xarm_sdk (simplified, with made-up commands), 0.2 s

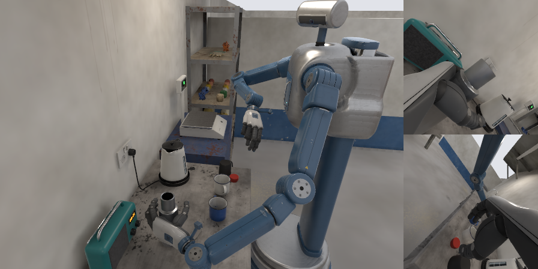R 350 125 202, 20 28 -94, -20 95 24, 83, tips 21 14 176, 34 119 178, 9 119 178, -14 58 94, -31 56 85. L 677 603 143, 17 -98 -1, -98 -17 -5, 109, tips 21 1 177, 30 -129 178, 5 -129 178, -18 -129 173, -39 -143 148. Camera 406 1387 869, 15 -89 -44, -98 -17 0
right.set_servo_cartesian([350.5, 125.1, 202.1, 165.9, 14.4, -171.7])
right.set_gripper_position(519)
right.move_thumb(20.7, 14.1, 176.2)
right.move_index(33.6, 118.6, 178.1)
right.move_middle(9.2, 118.6, 177.7)
right.move_ring(-13.8, 57.6, 94.0)
right.move_little(-30.6, 55.7, 84.5)
left.set_servo_cartesian([677.5, 603.1, 142.7, -102.5, -87.4, -157.5])
left.set_gripper_position(677)
left.move_thumb(21.0, 1.2, 176.5)
left.move_index(29.8, -128.7, 177.9)
left.move_middle(5.4, -128.6, 177.9)
left.move_ring(-17.7, -129.4, 172.5)
left.move_little(-38.9, -143.4, 147.8)

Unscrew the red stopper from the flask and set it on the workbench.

right.set_servo_cartesian([350.3, 124.9, 201.9, 165.9, 14.4, -171.7])
right.set_gripper_position(522)
right.move_thumb(21.0, 14.5, 176.2)
right.move_index(33.6, 118.8, 178.1)
right.move_middle(9.1, 118.4, 177.7)
right.move_ring(-13.9, 57.6, 94.1)
right.move_little(-30.3, 55.7, 84.6)
left.set_servo_cartesian([674.5, 618.1, 149.3, -120.5, -87.0, -139.6])
left.set_gripper_position(661)
left.move_thumb(21.0, -0.9, 176.5)
left.move_index(29.7, -129.5, 177.8)
left.move_middle(5.5, -128.8, 177.9)
left.move_ring(-17.7, -129.7, 172.5)
left.move_little(-39.7, -145.7, 146.1)
